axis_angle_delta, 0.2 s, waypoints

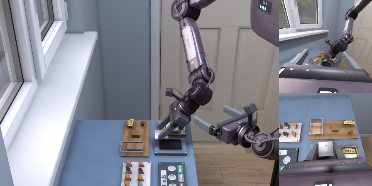R 403 -186 62, 58 -27 -77, -37 -93 5, 48. L 346 54 263, 21 -98 -7, -98 -20 -6, 110. Camera 926 927 948, -32 -80 -51, -93 38 -2

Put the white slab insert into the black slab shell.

right position: -2.6 2.9 -0.1; rotation: -0.25 0.64 -0.72 1.7; gripper: 4.6
left position: 0.0 0.0 0.0
